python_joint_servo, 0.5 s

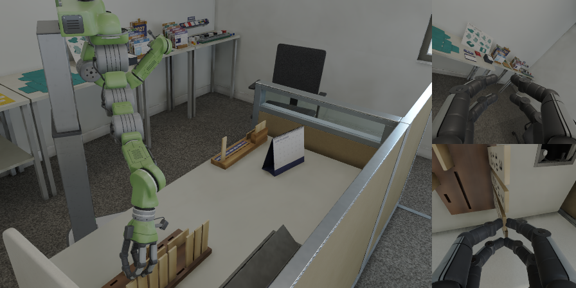R joints 91 35 34 26 10 -87 -1, 8 -863 164, -26 -36 -89, 48 -85 21, 0, tips 18 -7 146, 18 9 146, -18 5 146, -18 -6 146. L joints 7 -22 62 94 73 105 -42, 422 481 452, 11 98 -15, 82 0 58, 20, tips 19 18 147, 18 -18 147, -18 -18 147, -18 18 147. Torso joints 731. Base. Camera -80 -1552 939, 36 80 -48, 92 -39 4
right.servo_j([1.584, 0.607, 0.589, 0.457, 0.170, -1.513, -0.009])
right.gripper.move(0.000)
right.move_thumb(0.018, -0.007, 0.146)
right.move_index(0.018, 0.009, 0.146)
right.move_middle(-0.018, 0.005, 0.146)
right.move_ring(-0.018, -0.006, 0.146)
left.servo_j([0.122, -0.392, 1.081, 1.643, 1.266, 1.826, -0.734])
left.gripper.move(0.020)
left.move_thumb(0.019, 0.018, 0.147)
left.move_index(0.018, -0.018, 0.147)
left.move_middle(-0.018, -0.018, 0.147)
left.move_ring(-0.018, 0.018, 0.147)
torso.move(0.731)
base.move(0.000, 0.000, 0.000)

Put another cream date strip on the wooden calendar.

right.servo_j([1.602, 0.464, 0.736, 0.586, 0.250, -1.671, 0.004])
right.move_thumb(0.019, 0.010, 0.137)
right.move_index(0.018, -0.017, 0.132)
right.move_middle(-0.018, -0.019, 0.131)
right.move_ring(-0.018, 0.017, 0.132)
left.servo_j([0.124, -0.398, 1.091, 1.637, 1.268, 1.823, -0.731])
left.move_index(0.018, -0.018, 0.146)
left.move_ring(-0.018, 0.019, 0.147)
